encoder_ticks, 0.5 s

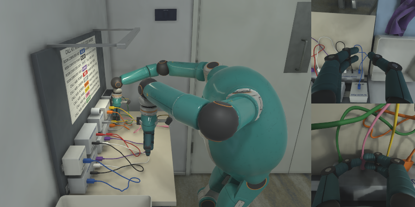R joints 88 58 -82 63 95 -73 -71, 609 -329 34, 6 1 -100, -7 100 0, 3, tips 0 -12 131, 12 8 131, -12 10 132. L joints 99 88 -71 126 104 -87 -29, 383 264 197, 4 0 -100, 0 100 0, 21, tips 0 20 145, 12 -18 146, -12 -18 147. Torso joints 460. Base. Camera 339 1010 682, 2 -93 -38, -100 -2 -1
3051,2708,1120,2764,3127,1218,1244,3,0,-12,131,12,8,131,-12,10,132,3170,3046,1241,3478,3228,1054,1717,21,0,20,145,12,-18,146,-12,-18,147,460,0,0,2048

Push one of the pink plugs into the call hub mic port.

3052,2693,1123,2736,3129,1217,1231,0,0,1,121,12,-2,125,-12,-2,125,3170,3044,1240,3475,3227,1054,1716,21,0,19,146,12,-18,146,-12,-18,146,460,0,0,2048
